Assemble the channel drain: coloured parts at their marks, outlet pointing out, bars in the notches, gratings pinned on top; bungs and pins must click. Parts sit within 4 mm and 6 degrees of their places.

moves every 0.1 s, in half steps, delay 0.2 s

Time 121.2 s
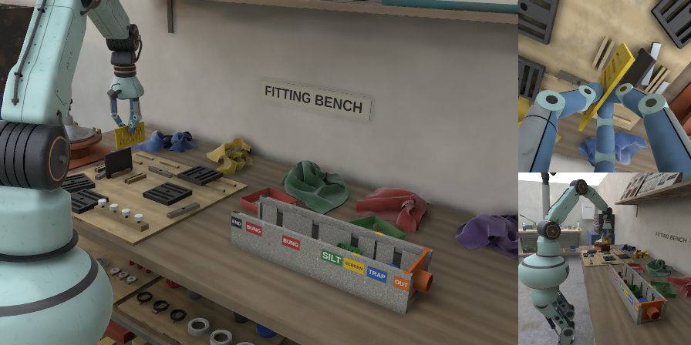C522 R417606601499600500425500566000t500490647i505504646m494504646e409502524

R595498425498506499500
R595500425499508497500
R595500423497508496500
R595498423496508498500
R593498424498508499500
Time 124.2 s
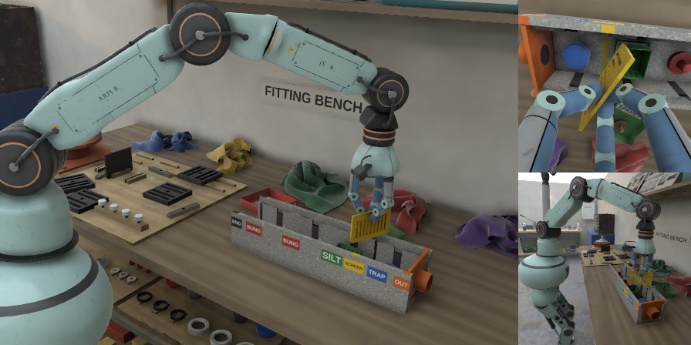C522 R559613484500600497452502587000t500490647i505504646m494504646e476524479

hold
hold
R497502501502500501500
R496504500503498504500
R498510499
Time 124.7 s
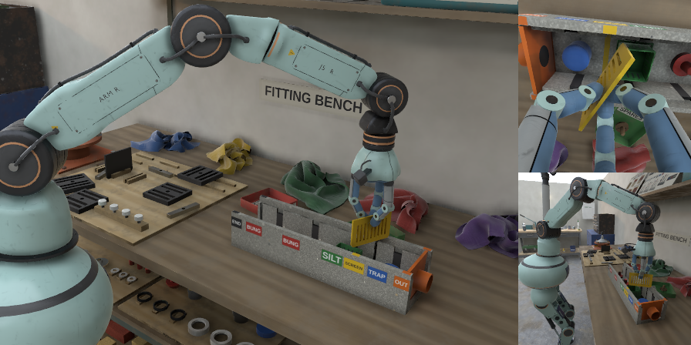C522 R558614484500600498452502588000t500490647i505504646m494504646e476524479

R500514500500496500500
R499512502500484500500
R497508501500470500500
R498506499500464500500
R500502500500462500500
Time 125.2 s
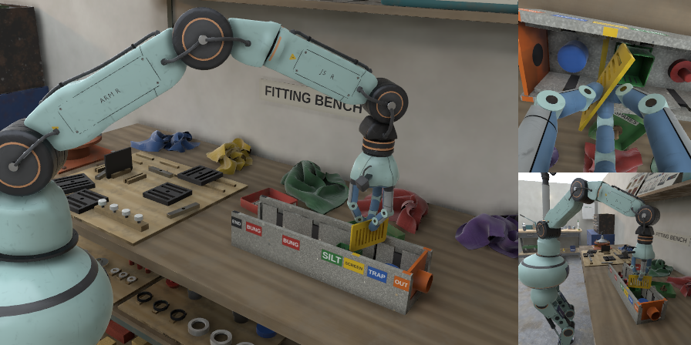C522 R558617484499600498438501578000t500490647i505504646m494504646e476525479

R500502500500462500500
R500502500500466500500
R500502500500478500500
R500504500
R498512499
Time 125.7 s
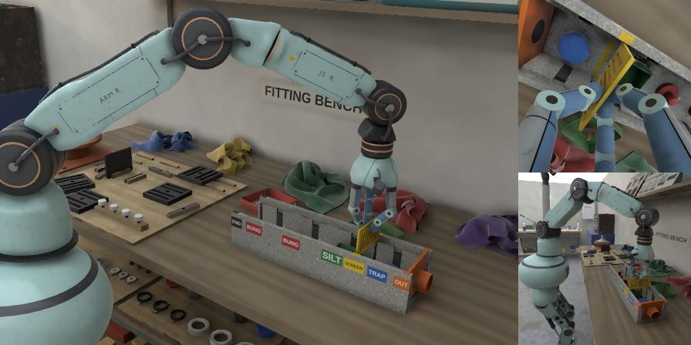C522 R558618484500600498419501558000t500490647i505504646m494504646e476525479

R498522499
R500538500
R502552501
R502554501
R500546500
